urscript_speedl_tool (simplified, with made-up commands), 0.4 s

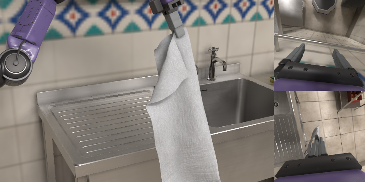R 121 219 1093, 40 91 -7, 42 -25 -87, 2. L -789 332 1419, 0 100 0, -90 0 -43, 94. Camera 683, 0 34 94, 100 0 0

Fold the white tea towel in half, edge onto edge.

right: speedl(in_tool([0.003, 0.021, 0.000, 0.02, 0.01, 0.01]), a=5)
right: rq_move(245)
left: speedl(in_tool([0.000, 0.000, 0.000, 0.00, 0.00, 0.00]), a=5)
left: rq_move(0)
